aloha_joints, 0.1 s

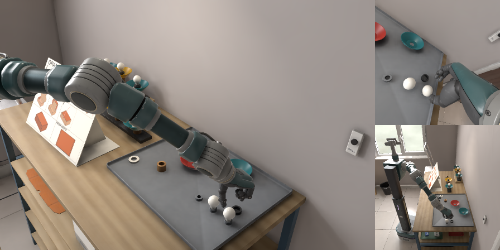R joints 75 146 -146 54 14 31 110, -328 -702 97, 1 0 -100, 11 -99 0, 45, tips 15 17 125, 24 77 125, 6 77 126, -10 40 66, -21 39 60. Torso joints 790. Base. Camera -913 -231 787, 75 -41 -52, -46 -89 3
[1.301, 2.544, -2.548, 0.936, 0.241, 0.540, 1.919, 0.47, 0.015, 0.017, 0.125, 0.024, 0.077, 0.125, 0.006, 0.077, 0.126, -0.010, 0.040, 0.066, -0.021, 0.039, 0.060, 0.790, 0.000, 0.000, 0.000]

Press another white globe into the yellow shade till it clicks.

[1.325, 2.545, -2.558, 0.924, 0.237, 0.536, 1.910, 0.47, 0.015, 0.017, 0.125, 0.024, 0.076, 0.125, 0.006, 0.077, 0.125, -0.010, 0.040, 0.065, -0.021, 0.040, 0.059, 0.790, 0.000, 0.000, 0.000]
